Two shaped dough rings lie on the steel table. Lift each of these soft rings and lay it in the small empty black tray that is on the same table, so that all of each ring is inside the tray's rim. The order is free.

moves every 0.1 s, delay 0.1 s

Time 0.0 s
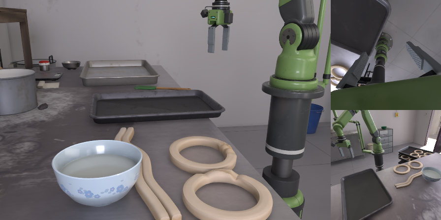C518 R550533545500600500559500581104

hold
R498503493500498500500
R495507481500496500500
R491512466500493500500
R487516455500491500494
R485518449500490500500
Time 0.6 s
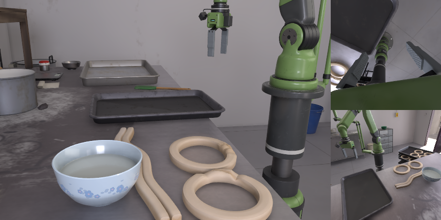C518 R549536538500600500555500583104

R485519447500489500490
R485519446500489500500
R485519447499489500487
R485519447499489501500
R485519447499489501486
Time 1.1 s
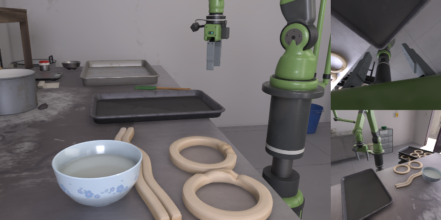C518 R541546510501600501537499593078

R485519446499489500500
R485520446499490500486
R485520446499490500500
R485519446499489501487
R484519446499489501500
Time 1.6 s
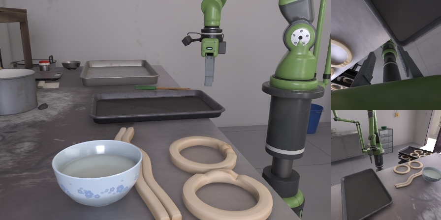C518 R535554487501600501522499598057

R484520446499489500492
R484520446499489500500
R484519446499489500500
R484519447499489500500
R483519447499489500500
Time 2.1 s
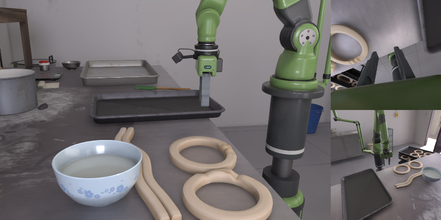C518 R527565458500600501501499600041

R485517452499491501500
R489513462499493501500
R493509476499495500500
R496504489
R498501497
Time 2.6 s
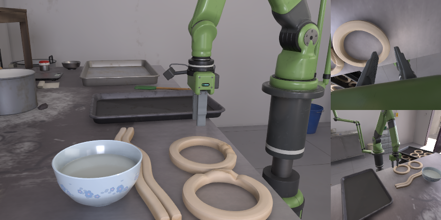C518 R522571440500600500488500599041

hold
hold
R498511501500498500500
R497522502500496500500
R496529502500496500500
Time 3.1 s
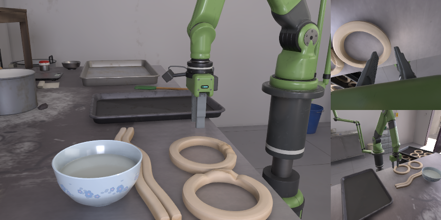C518 R521574439500600500486500599041

R497528501500497500500
R498525500
R500521500500500501470
R500514500500500501500
R500508500
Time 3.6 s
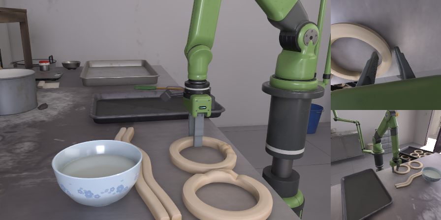C518 R520586440500600500483500599041

hold
hold
hold
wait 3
R501488499498500499500
R501476497495501499500
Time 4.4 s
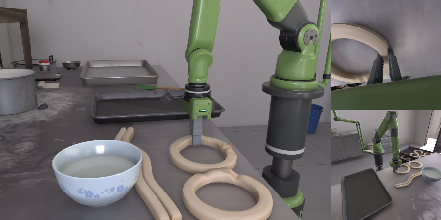C518 R520587440500600500483500599014

R501470495490501499500
R501473493487501498500
R501473491484501498500
R501470489482501498500
R501467489480501498500
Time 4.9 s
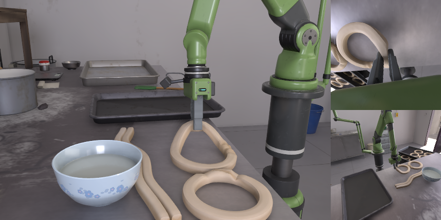C518 R521576438502599486485514598013

R501465488479501497500
R501464489479501497500
R501464489479501498500
R501464490479501498500
R501464490479501497500
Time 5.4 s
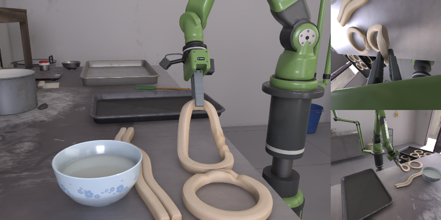C518 R521558432505587451488549586013

R501463490479501497500
R501463490479501497500
R501466491481501498500
R501472493484501498500
R501481495489500498500
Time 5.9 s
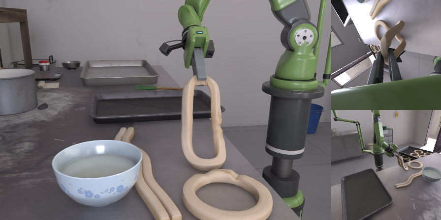C518 R522541427508565425493576565013

R501490498
hold
hold
hold
hold
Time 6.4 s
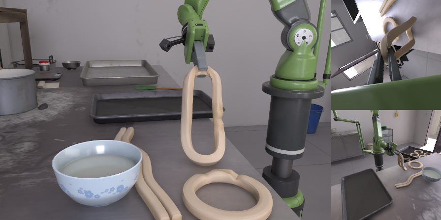C518 R522536426509558419494582557013

R496486502498503500500
R492470504497505501500
R488454506496507501500
R486446508495508501500
R480443512494509501500
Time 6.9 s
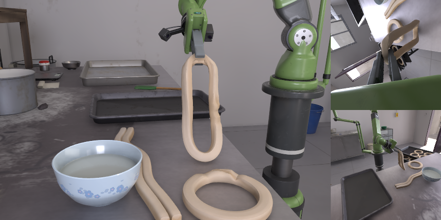C518 R520526427504555417497583555013

R473445516493510501500
R464454522493510501500
R458464527493511501500
R452474532493511502500
R449482535493510502500
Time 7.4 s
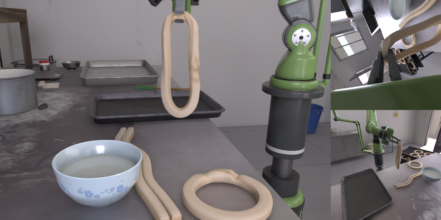C518 R505502436489547412504588546013

R448490536494510502500
R448495536494510501500
R448497536494509501500
R448499537495509501500
R451503539496509501500
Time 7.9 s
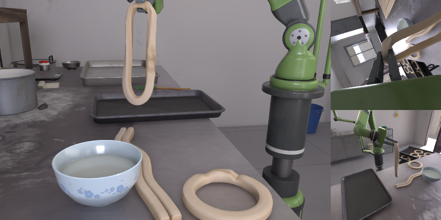C518 R480497453473537411509593536013

R453508542498510500500
R460516545501509499500
R467524547504508498500
R477533548507507496500
R487540549510505494500
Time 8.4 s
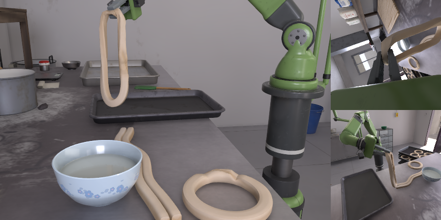C518 R459502474462537415515593534013

R498545547513504493500
R507549545515503493500
R513550541517501492500
R518551540517500491500
R519552539517500491500
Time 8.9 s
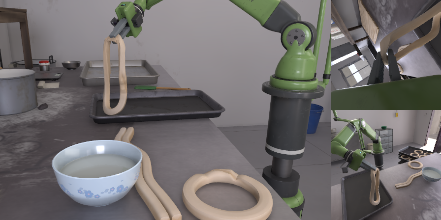C518 R458524497462558428527581552012

R520551539517501491500
R520551539517500491500
R521550540518500491500
R521551540517500491500
R521550539517500491500
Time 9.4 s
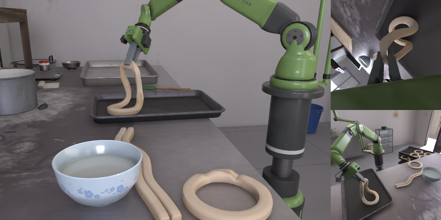C518 R467550516473581448538558572012

R521550540517500490500
R520548540517500491500
R519547538516500492500
R518544534514500493500
R513536525509500495500
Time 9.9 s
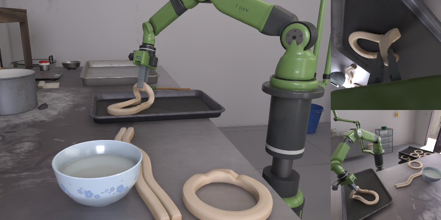C518 R477574536486595473544530585012

R508527516504500498536
R505511510
R504499507501500500500
R502494504
hold
